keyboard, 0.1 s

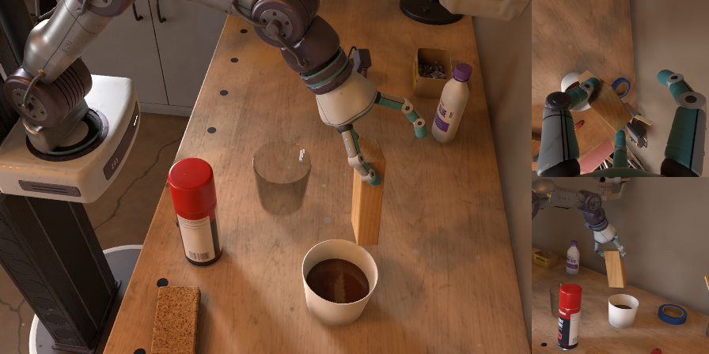R 147 514 495, 56 80 -22, 46 -52 -72, 77, tips 0 -36 124, 49 28 123, -38 22 124. Camera 758, -1 75 66, 100 1 0

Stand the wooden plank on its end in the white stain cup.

> a8 f1 s9 k1 e1 x15
